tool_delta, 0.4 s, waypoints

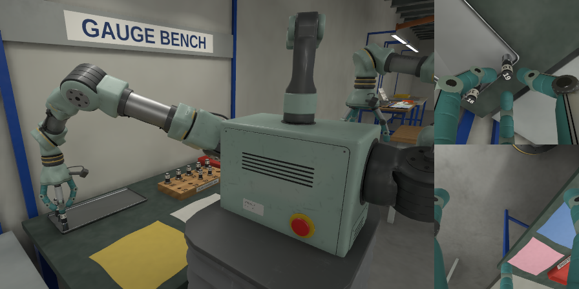R 466 191 832, 0 100 0, -75 0 66, 142, tips 0 -82 147, 71 41 147, -71 41 147. L -516 418 766, 0 100 0, 56 0 -83, 30, tips 0 23 147, 20 -11 146, -20 -11 146. Base. Camera 1372, 0 26 97, 100 0 0

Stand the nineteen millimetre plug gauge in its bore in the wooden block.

R500500500500500500500 L501501532500500500501t500500500i500500500m500500500 B500500500
